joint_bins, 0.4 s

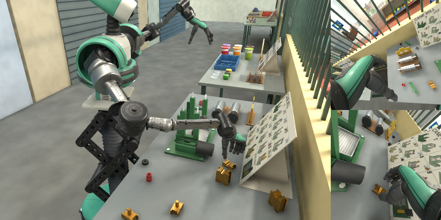R joints 52 49 -57 76 89 -54 -42, 556 -243 67, -1 0 -100, 60 80 0, 42, tips 15 18 125, 21 76 125, 4 75 126, -12 76 122, -28 78 109. L joints 86 77 -48 122 80 -95 45, 423 300 425, -1 -1 -100, -100 -8 1, 96, tips 15 12 123, 21 -106 124, 4 -106 125, -13 -107 122, -28 -104 102. Torso joints 317. Base. Camera 384 -1139 706, -10 89 -44, 99 11 -1

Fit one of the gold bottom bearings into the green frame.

123 126 127 124 125 134 126 112 128 128 128 128 128 128 128 128 128 128 128 128 128 128 128 128 128 128 128 128 128 128 255 128 128 128 128 128 128 128 128 128 128 128 128 128 128 128 128 128 128 128
